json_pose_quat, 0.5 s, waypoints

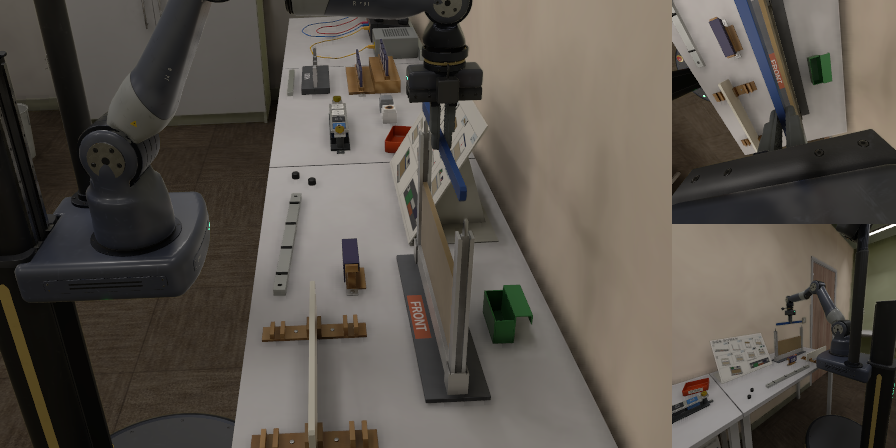R 603 -79 361, 0 -1 -100, 100 0 0, 8. Base. Camera 425 -1127 801, 0 87 -49, 100 -2 -4
{"arm": {"position": [0.603, -0.079, 0.361], "rotation": [0.002, 0.706, 0.709, -0.004], "gripper": 0.008}, "base": [0.000, 0.000, 0.000]}

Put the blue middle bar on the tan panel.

{"arm": {"position": [0.609, -0.073, 0.348], "rotation": [0.002, 0.706, 0.709, -0.002], "gripper": 0.000}}
